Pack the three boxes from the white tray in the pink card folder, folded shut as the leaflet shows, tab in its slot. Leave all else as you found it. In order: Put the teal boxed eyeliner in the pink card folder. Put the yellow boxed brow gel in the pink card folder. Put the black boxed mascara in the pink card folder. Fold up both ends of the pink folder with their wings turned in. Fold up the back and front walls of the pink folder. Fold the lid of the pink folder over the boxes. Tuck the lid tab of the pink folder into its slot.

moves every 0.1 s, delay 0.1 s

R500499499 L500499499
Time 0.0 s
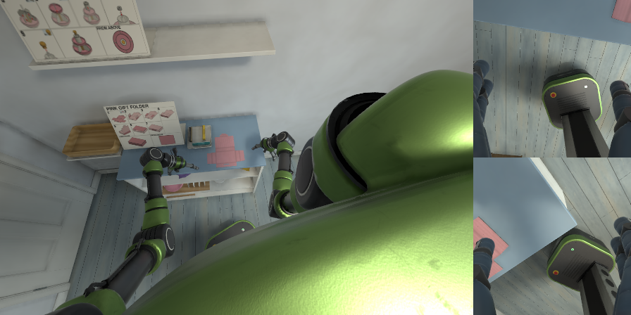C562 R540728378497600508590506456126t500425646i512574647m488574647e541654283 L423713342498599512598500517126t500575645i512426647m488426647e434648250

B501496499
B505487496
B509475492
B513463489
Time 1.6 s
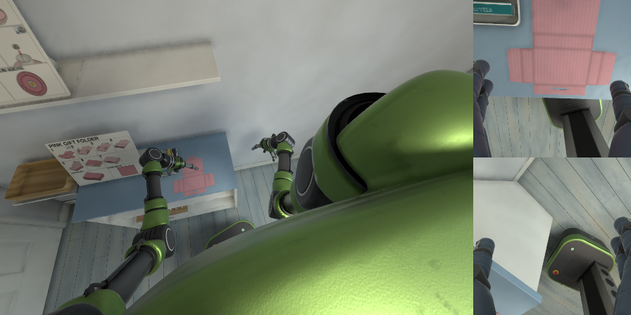C562 R539728377497600508590506456126t500425646i512574647m488574647e540654281 L422713341498599512598500517126t500575645i512426647m488426647e433648249

hold
hold
L502500501
hold
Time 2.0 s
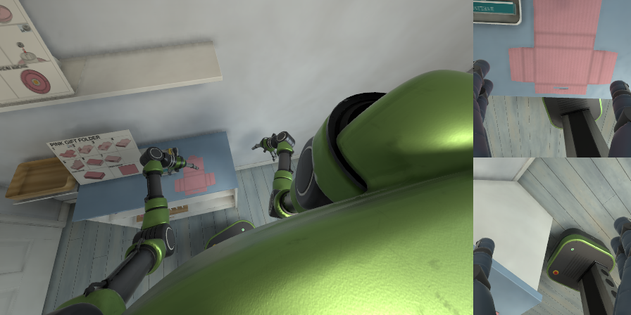C562 R540728378497600508590506456126t500425646i512574647m488574647e541654283 L423713342498599512599500517126t500575645i512426647m488426647e434648251

hold
hold
hold
hold
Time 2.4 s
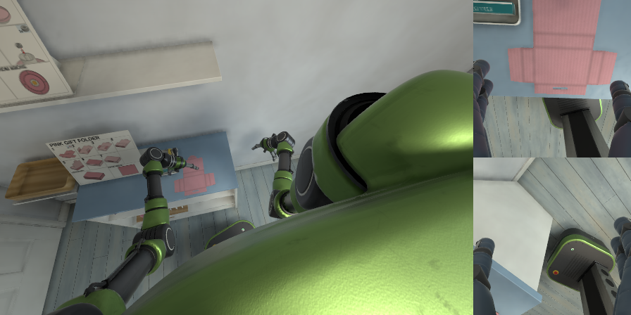C562 R540728378497600508590506456126t500425646i512574647m488574647e541654283 L423713342498599512598500517126t500575645i512426647m488426647e434648250

hold
R486483494500498502500t500502500i500498500m500498500 L492486501505500501500
R472467488501496504500t500504502i500497501m500497501 L484472502509501502500
R460453482501494506500t500516505i500488504m500488504 L477461503513501503500
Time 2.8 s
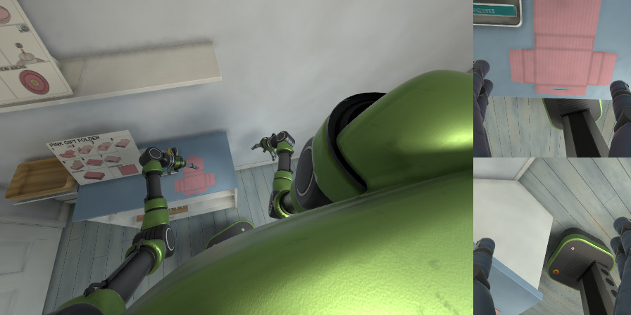C562 R538726377496600508590507457126t500426646i512572647m488572647e541654282 L422711342497599514598500517126t500575645i512426647m488426647e434648250

R456449479501493506500t500504500i500496500m500496500 L475458503514501503500
R455448479501493507500t500500498 L475457503515501504500
R455448480500493507500t500496497i500502498m500502498 L475457505515501504500
R455448481500493507500t500500498i500499498m500499498 L475457505514501504500
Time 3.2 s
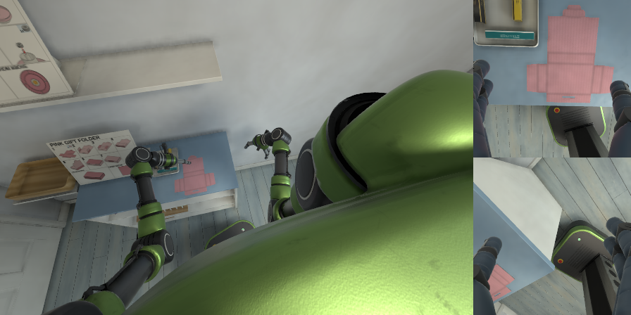C562 R524710372489599509592514463117t500432647i512567648m488567648e540655275 L414698344494595530599501516126t500575645i512426647m488426647e434650246

R455448481500493507500t500503499i500497499m500497499 L475458505514500504500
R455448481500493507500t500504499i500496499m500496499 L475457505514500503500
R455448480500493507500t500505500i500495500m500495500 L475457505515501503500
R455448480501493507500t500505500i500495500m500495500 L475457505515501504500
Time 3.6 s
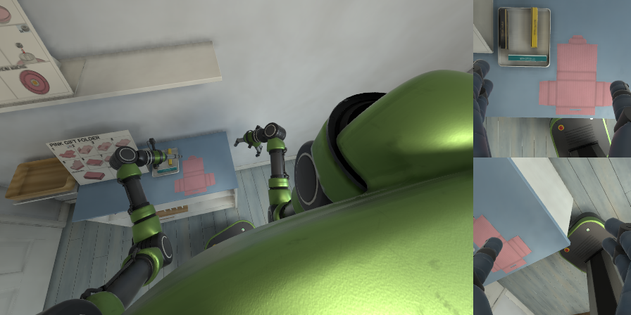C562 R509693365481598508593520471111t500435645i512563646m488563646e540655270 L406684346490589544599503516126t500575645i512426647m488426647e432650243

R455448480501493507500t500505500i500495500m500495500 L475457505515501504500
R455448481501493507500t500505500i500495500m500495500 L475457505515501504500
R456448481500493507500t500505500i500495500m500495500 L475457505515501504500
R456448481500493507500t500505500i500495500m500495500 L475458505514501504500
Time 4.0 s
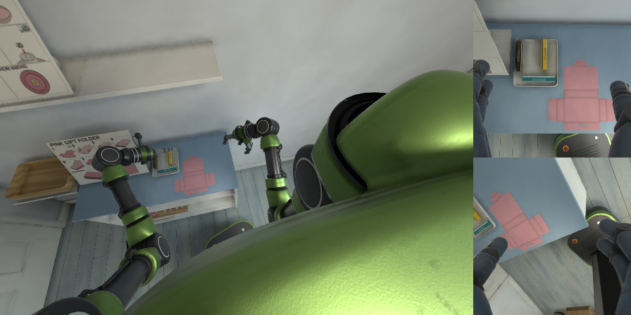C562 R493674359473596507594528479097t500442645i512556646m488556646e540655271 L396668349487579560599505515126t500575645i512426647m488426647e429650243

R456448481500493507500t500505500i500495500m500495500 L475458505514501503500
R455449481500493507500t500505500i500494500m500494500 L475458505514500503500
R458451481500493507500t500504500i500496500m500496500 L476459505514500503500
R470465486t500512500i500491500m500491500 L483470503511500503500
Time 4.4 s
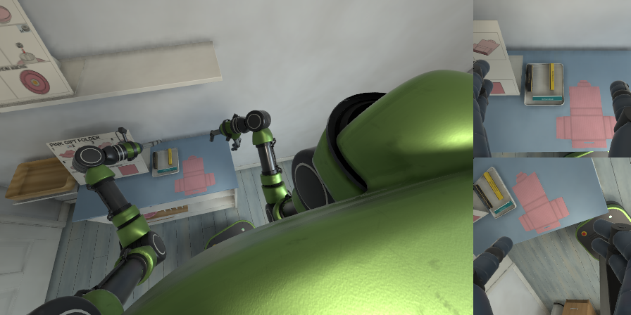C562 R480660354467594506593534485087t500447645i512551646m488551646e539655275 L389656351485569570599506515126t500575645i512426647m488426647e427649243

R483480492500497504500t500502500i500498500m500498500
R494492496500499502500
hold
L501499499
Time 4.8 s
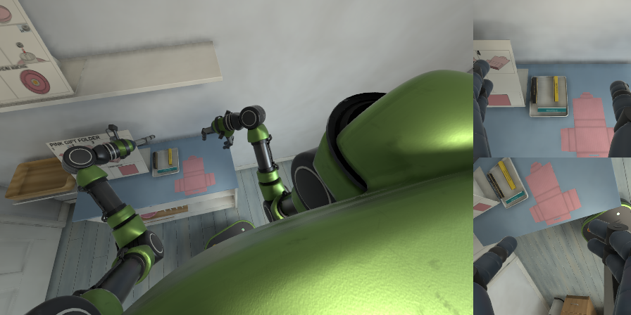C562 R474653351463593504592537489080t500451645i512548646m488548646e538654279 L386650352484564575599507516126t500575645i512426647m488426647e425649244

Ri500501500m500501500
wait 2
L501499498
hold
L501499498
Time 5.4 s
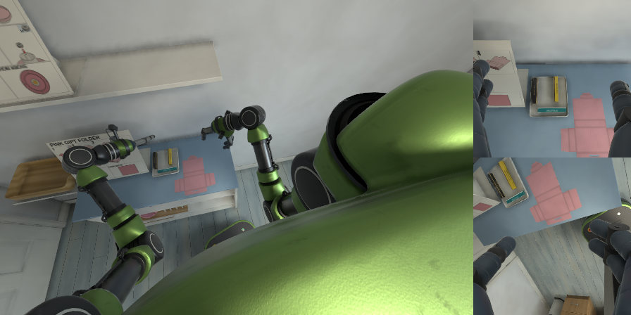C562 R474653351463593504592537489081t500450645i512548646m488548646e538654279 L386650352484564575599507516126t500575645i512426647m488426647e425649244

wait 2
R501500499
R501503499e500503501 L500502499e499503501
R501507499e500508501 L501507499e499507501
R500512499e500513501 L501512499e499512501
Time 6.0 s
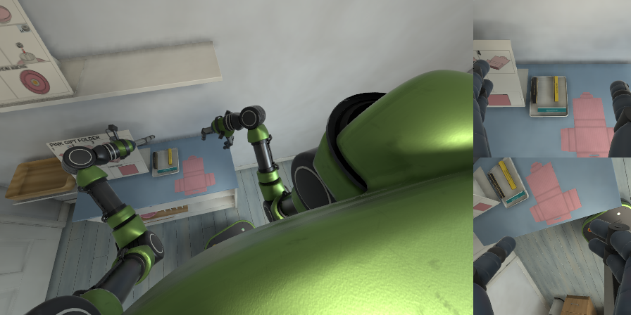C562 R474653351463593504592537489081t500450645i512548646m488548646e538655279 L386650351484564575599507516126t500575645i512426647m488426647e425649244

R500516499e499518501 L501517499e499517501
R500521499e499522501 L501521499e499522501
R501526499e500526501 L500525499e499525501
R501530499e500528499 L500530499e500527500
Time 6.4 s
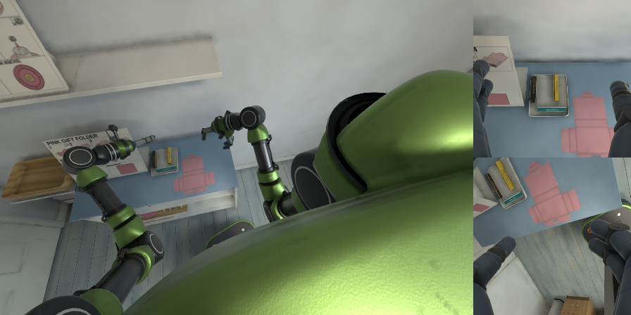C562 R474653351463593504592537489081t500450645i512548646m488548646e538656279 L386651351484564575599507516126t500575645i512426647m488426647e425650244

R501533499e501528498 L500532499e500528500
R501532499e501528498 L501532499e500528500
R501529499e500528500 L501529499e500528500
R501527499e500528501 L501527499e499528501
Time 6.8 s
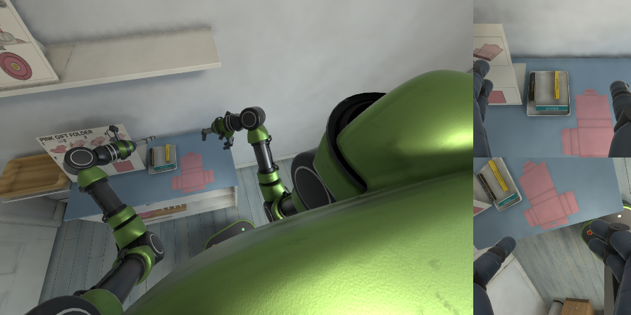C562 R474654351463593504592537489081t500450645i512548646m488548646e538656278 L386652351484564575599507516126t500575645i512426647m488426647e426650243

R500527499e500528501 L501527499e499528501
R500527499e500528501 L501527499e499528501
R500528499e500528500 L501528499e499528501
R501527499e500528501 L500527499e499527501
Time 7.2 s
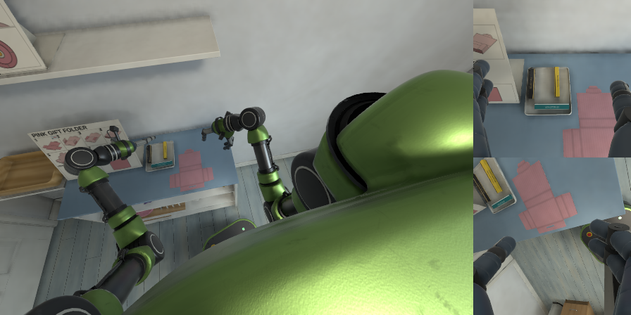C562 R474654351463593504592537489081t500450645i512548646m488548646e538655278 L386652352484564575599507516126t500575645i512426647m488426647e426649243

R501528499e500528500 L500528499e499527501
R501527499e500528501 L500526499e499527501
R500527499e500528501 L501526499e499527501
R500526499e499528501 L501525499e499527501
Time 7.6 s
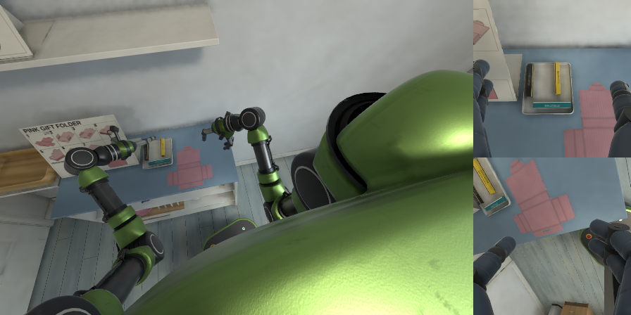C562 R474655351463593504592537489081t500450645i512548646m488548646e538655278 L386652352484564575599507516126t500575645i512426647m488426647e426649243

R500527499e500528501 L501527499e499527501
R501527499e500528501 L501527499e499527501
R501527499e500528501 L501527499e499527501
R501527499e500528500 L500528499e499527501
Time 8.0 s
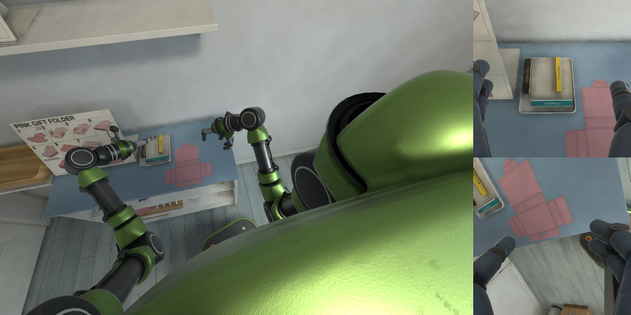C562 R474655351463593504592537489081t500450645i512548646m488548646e538655278 L386652352484564575599507516126t500575645i512426647m488426647e426649243

R501527499e500528501 L500527499e499527501
R500528499e500528500 L500528499e499528501
R500527499e500528501 L501526499e499528501
R500527499e500528501 L501527499e499528501
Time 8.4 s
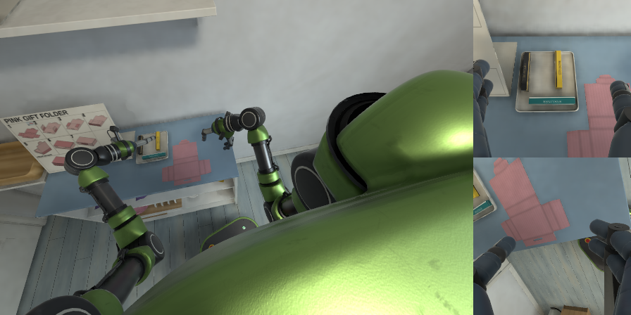C562 R474655351463593504592537489081t500450645i512548646m488548646e538655278 L386652352484564575599507516126t500575645i512426647m488426647e426649243

R501527499e500528501 L501527499e499528501
R501527499e500528501 L501528499e499528501
R501527499e500528501 L500527499e499528501
R500527499e500528501 L500526499e499527501
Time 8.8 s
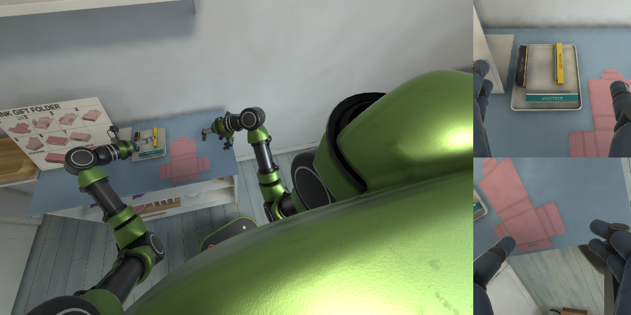C562 R474654351463593504592537489081t500450645i512548646m488548646e538656278 L386652352484564575599507516126t500575645i512426647m488426647e426650243

R500527499e500528501 L500526499e499527501
R500527499e500528501 L501526499e499527501
R501527499e500528501 L501527499e499528501
R501528499e500528501 L501528499e499528501
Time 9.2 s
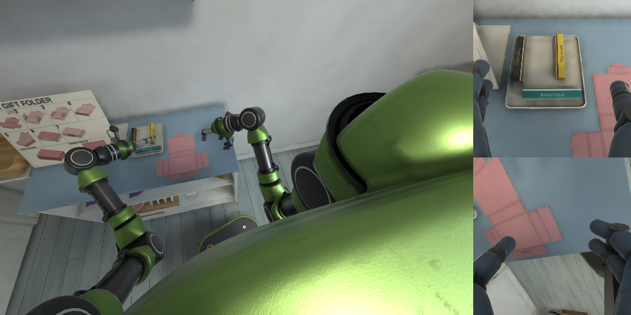C562 R474654351463593504592537489081t500450645i512548646m488548646e538655278 L386652352484564575599507516126t500575645i512426647m488426647e425649243

R501528499e500528501 L500528499e499528501
R500527500e499528502 L500527499e499528501
R500523500e499528503 L500523499e498527502
R500519499e498526505 L501519499e498525503
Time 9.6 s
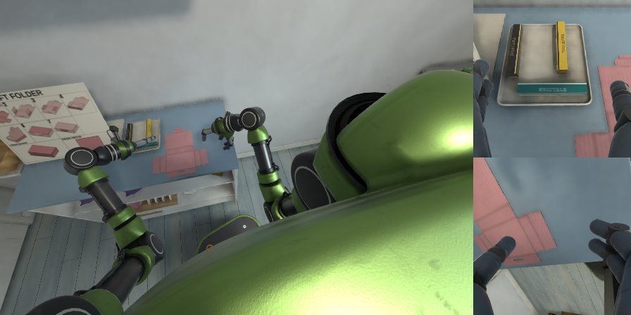C562 R474654351463593504592537489081t500450645i512548646m488548646e538655278 L386652351484564575599507516126t500575645i512426647m488426647e425649243

R501514499e499520504 L501514500e498519503
R501509499e499512502 L501509500
hold
hold
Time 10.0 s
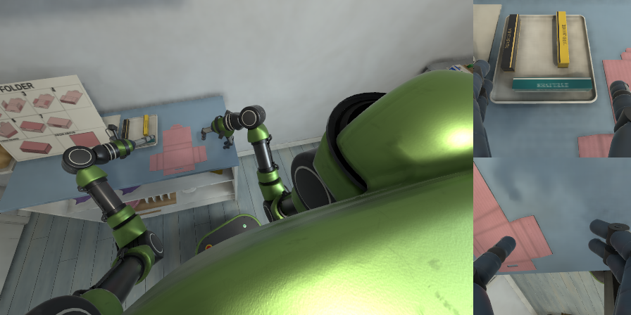C562 R474653351463593504592537489081t500450645i512548646m488548646e538654279 L386650352484564575599507516126t500575645i512426647m488426647e425649244

hold
Rt500503500i500498500m500498500 L499512505
Rt500504500i500497500m500497500 L498523511500499500500
Ri500496500m500496500 L497530514
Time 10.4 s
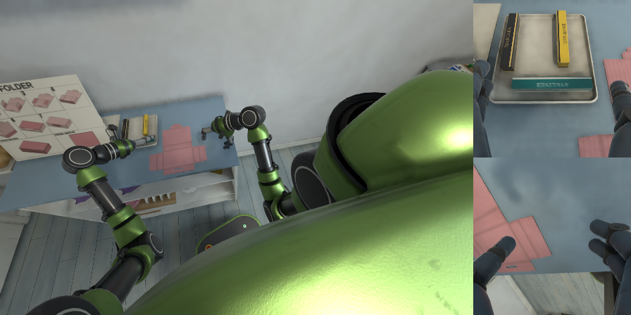C562 R474653351463593504592537489079t500451645i512548646m488548646e538655279 L386652353484564575599507516126t500575645i512426647m488426647e425649244

Rt500504500i500496500m500496500 L498529513
Rt500510500i500492500m500492500 L499520508
Rt500503500i500497500m500497500
Rt500499500i500500501m500500501
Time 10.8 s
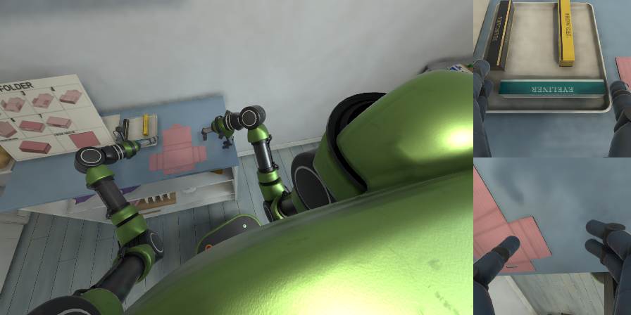C562 R474653351463593504592537489069t500457645i512543646m488543646e538655279 L385660356483564575598507516126t500575645i512426647m488426647e425648244

Rt500499500i500499500m500499500 Lt500496500i500504500m500504500
Ri500499500m500499500 Lt500488500i500512500m500512500
Lt500496502i500503501m500503501
Lt500490503i500506502m500506502
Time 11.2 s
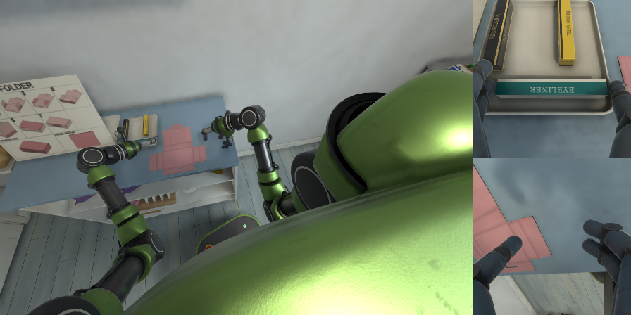C562 R474653351463593504592537489066t500458645i512541647m488541647e538655279 L385661357483564575598507516119t500569646i512434647m488433647e425648245

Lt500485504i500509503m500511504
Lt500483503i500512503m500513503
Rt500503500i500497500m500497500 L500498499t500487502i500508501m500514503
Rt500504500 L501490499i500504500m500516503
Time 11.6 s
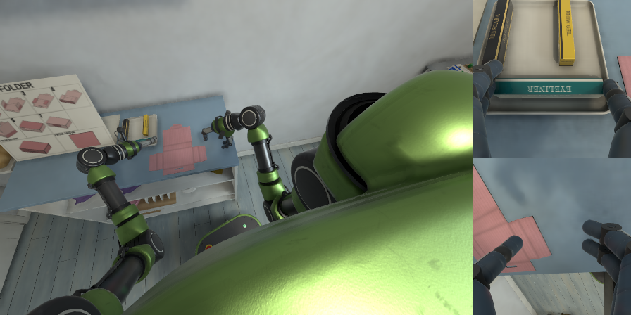C562 R474653351463593504592537489065t500458645i512541647m488541647e538655279 L385661357483564575598506516111t500564648i512442650m488430647e425648245

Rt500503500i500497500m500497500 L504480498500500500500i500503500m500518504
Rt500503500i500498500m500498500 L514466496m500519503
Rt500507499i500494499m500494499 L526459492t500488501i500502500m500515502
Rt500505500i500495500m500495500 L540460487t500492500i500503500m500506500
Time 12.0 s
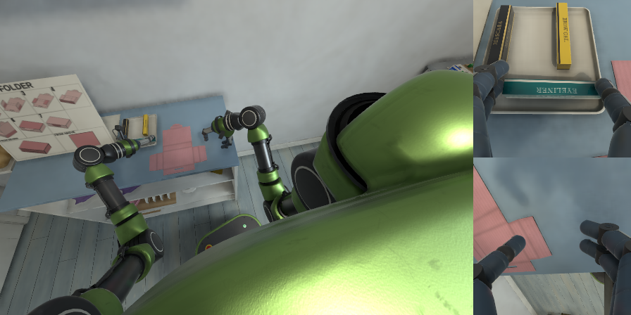C562 R474653351463593504592537489059t500462645i512538647m488538647e538655279 L386656356483564575598506517095t500556649i512445650m488442650e425648245

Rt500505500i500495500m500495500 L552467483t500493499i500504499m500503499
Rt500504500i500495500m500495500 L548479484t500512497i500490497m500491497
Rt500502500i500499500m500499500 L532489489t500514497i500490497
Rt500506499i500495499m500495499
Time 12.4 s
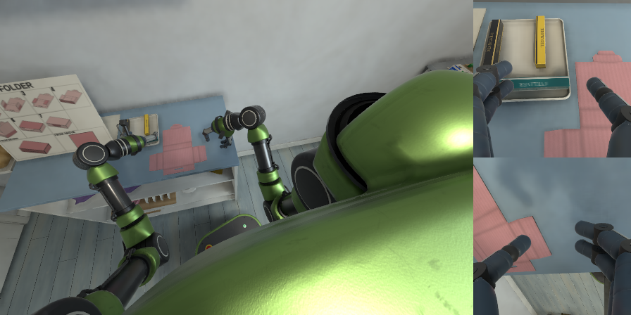C562 R474653351463593504592537489047t500468645i512532646m488532646e538655279 L400644352483564575598507517086t500551648i512447649m488447649e430650242

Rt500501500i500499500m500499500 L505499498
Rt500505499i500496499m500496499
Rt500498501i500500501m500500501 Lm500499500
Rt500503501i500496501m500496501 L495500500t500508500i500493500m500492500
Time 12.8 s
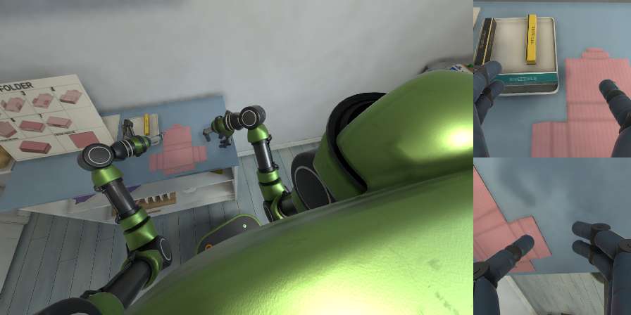C562 R474653351463593504592537489041t500472645i512529646m488529646e538655279 L404644351483564575598506517107t500563646i512438647m488439647e432651241

L483504502500499500500t500511500i500488500m500489500
Rt500502500i500499500m500499500 L472509506500498500500t500511500m500489500
Rt500507498i500495499m500495499 L467516510
Rt500501500i500498500m500498500 L468522512500497501500m500498500
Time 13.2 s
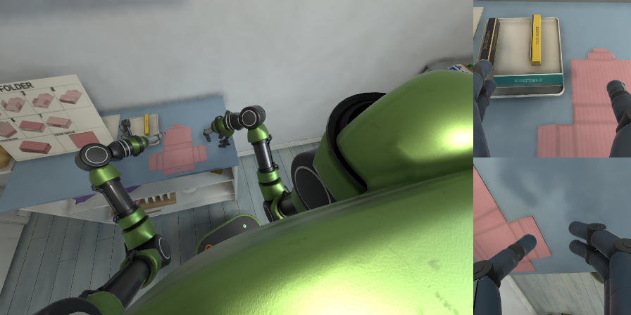C562 R474653351463593504592537489035t500474646i512526647m488526647e538655279 L398646352483564575598506518126t500574646i512426647m488426647e429650243

Rt500499500 L474529514500497501500
L481533513
L489532510500498500500
L492527505
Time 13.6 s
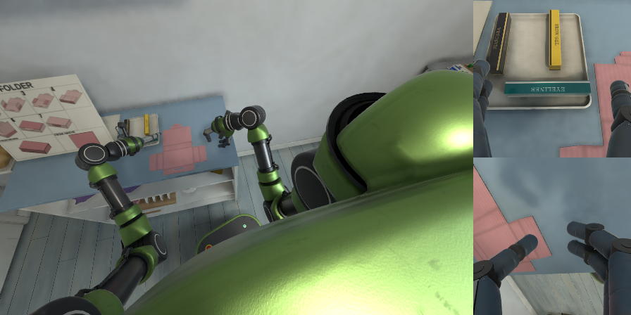C562 R474653351463593504592537489033t500475645i512524647m488524647e538655279 L390653356480564574598507520126t500576646i512426647m488426647e428649244

L489517500
L486509497
L486505496
L489504496
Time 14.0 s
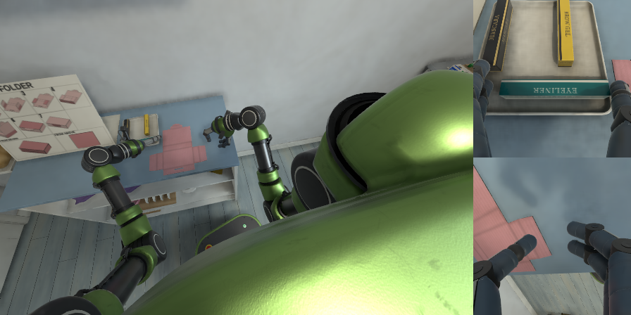C562 R474653351463593504592537489033t500474645i512524647m488524647e538655279 L387661357480564574598507521126t500576646i512426647m488426647e427649244

Lt500499500
Lt500497500
L499502499
Lt500490501i500507500m500507500
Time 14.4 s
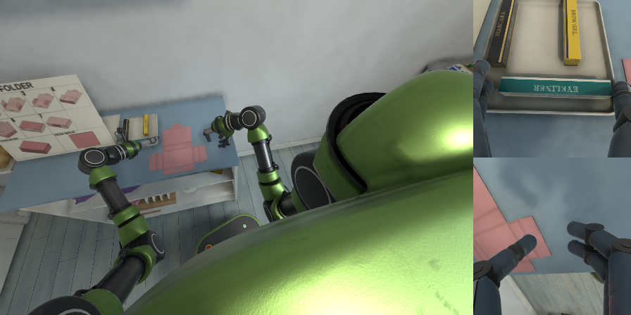C562 R474653351463593504592537489033t500474645i512524647m488524647e538655279 L384661357480564575598506521126t500577644i512426647m488426647e426649244

Lt500488502i500508501m500508501
Lt500492503i500504501m500504501
Lt500487504i500508502m500508502
Lt500482504i500512502m500513503
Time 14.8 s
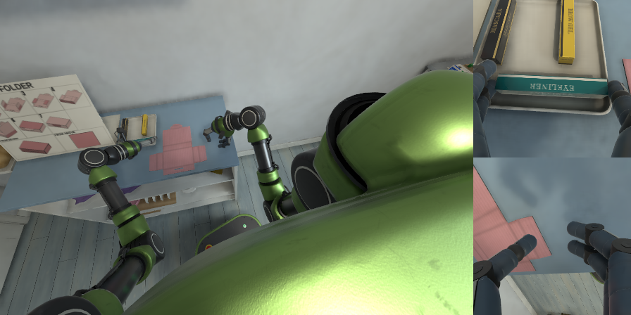C562 R474653351463593504592537489033t500474645i512524647m488524647e538654279 L384661357480564575598506521121t500570646i512432648m488432647e426649244

hold
L500498499m500513503
L502489499t500486502i500504500m500516503
L507477497m500518503
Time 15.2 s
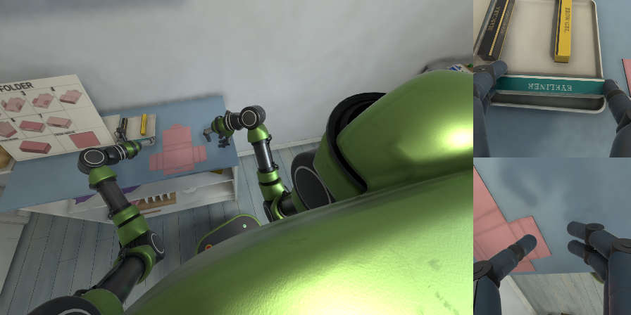C562 R474653351463593504592537489033t500474645i512524647m488524647e538655279 L384661357480564574598506521109t500564647i512444650m488431647e426649244

L518463494i500503500m500519503
L531457490500501501500
L545460486
L555469483500502500500
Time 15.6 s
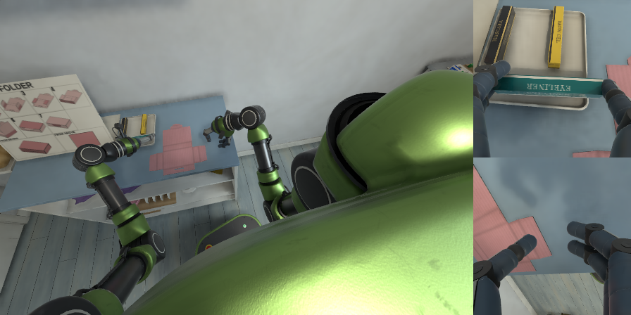C562 R474653351463593504592537489033t500474645i512524647m488524647e538654279 L390650355480564574598507521107t500563647i512447649m488431646e428649244

L562480481
L565491479500502500500
L566500479m500521503
L564511480500502500500
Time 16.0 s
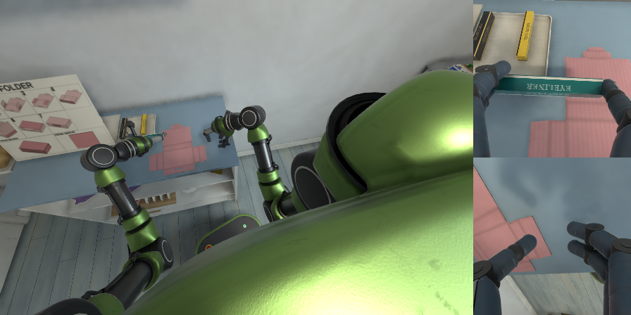C562 R474653351463593504592537489033t500474645i512524647m488524647e538655279 L410644349481564574598507519107t500563647i512447649m488431646e436652236

L558524482
L546530485501502499500
L528524490
L513513494
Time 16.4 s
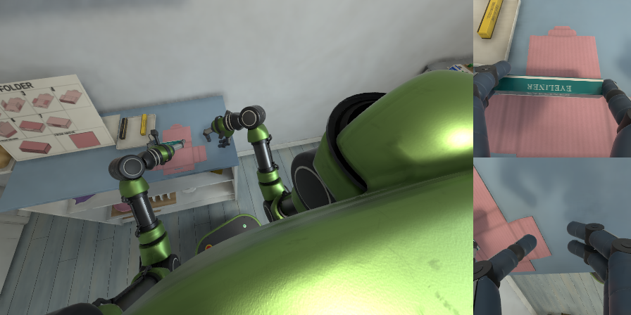C562 R474653351463593504592537489033t500474645i512524647m488524647e538655279 L426650345482564575598507518107t500563647i512447649m488431646e442654227

L504504497500501500500
hold
hold
hold
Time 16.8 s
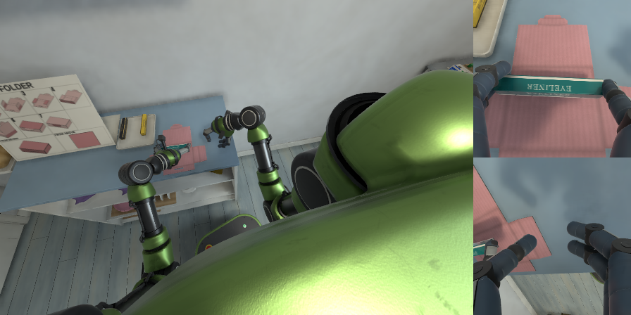C562 R474653351463593504592537489033t500474645i512524647m488524647e538654279 L430653343483564575598507517107t500563647i512447649m488431646e443654224

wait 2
R501499498
hold
Lt500489501m500522504
R500499499
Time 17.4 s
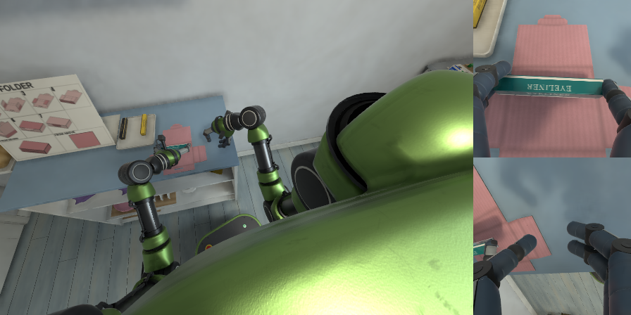C562 R474653351463593504592537489033t500474645i512524647m488524647e538655279 L429653343483564575598507517107t500564647i512447649m488432646e443654224

hold
hold
L502510499500497500500
L503519498500495500500
L504525498
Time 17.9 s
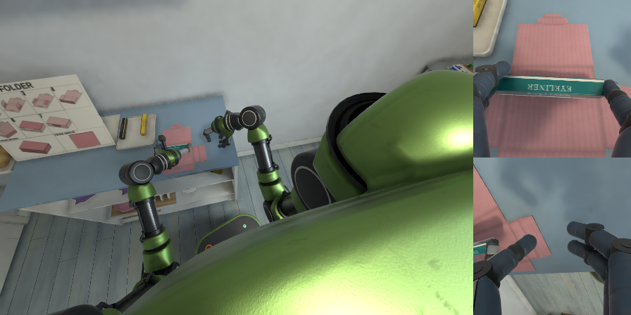C562 R474653351463593504592537489033t500474645i512524647m488524647e538655279 L430655343482564575598507518108t500564646i512447649m488432646e443654224

L503524498t500491502m500516504
L501517499t500497501m500505502
L500509499t500501500i500499500m500499500
Lt500502500i500497500m500498500
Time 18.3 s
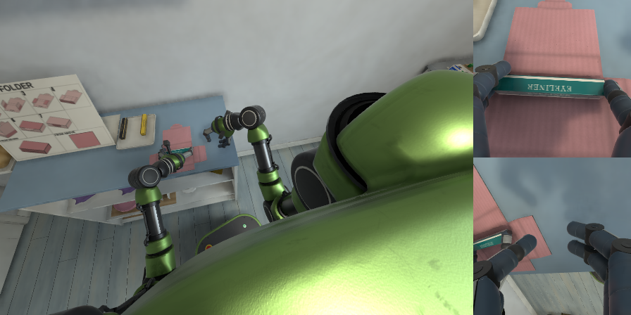C562 R474653351463593504592537489033t500474645i512524647m488524647e538655279 L430662343480564574598507521109t500565646i512447649m488431646e444655219

Lt500504500i500496500m500497500
Lt500504500i500495500m500496500
Lt500508500i500486499
Li500485498
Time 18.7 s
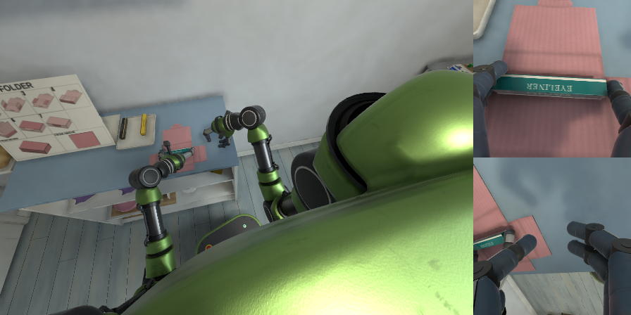C562 R474653351463593504592537489033t500474645i512524647m488524647e538655279 L430662343480564574598507521118t500570646i512443650m488426646e444655219

Li500488498
Li500493498m500500501
L500497500
L498486502
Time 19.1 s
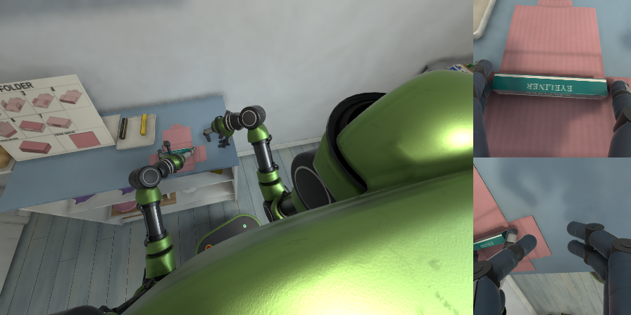C562 R474653351463593504592537489033t500474645i512524647m488524647e538655279 L430662343480564574598507521126t500575645i512428648m488425646e444655219

L494475505500498500500m500501500
L489469509499492499500
L485470513498486497500
L482474517498481496500
